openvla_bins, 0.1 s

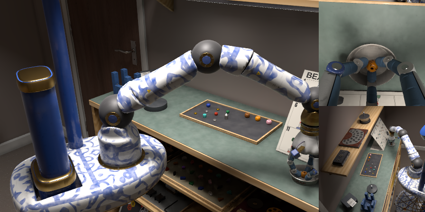R 452 210 1099, 5 91 42, -26 -39 88, 16, tips 0 -16 146, 14 8 146, -14 8 146. Base. Camera 694, -5 -91 -42

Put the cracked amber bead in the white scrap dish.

128 128 128 128 128 128 4 128 125 129 132 130 130 124 130 129 128 128 128
